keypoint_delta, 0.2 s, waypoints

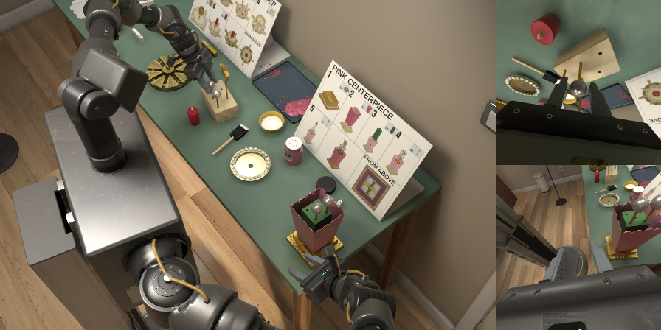R 54 1294 594, -55 57 62, 75 0 66, 45. L -209 1441 1329, 35 93 -13, 35 0 94, 40. Base. Camera 1565, -5 82 57, 100 6 0

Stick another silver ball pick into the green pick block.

R500500500 L500500500494500483506500517 B500500500
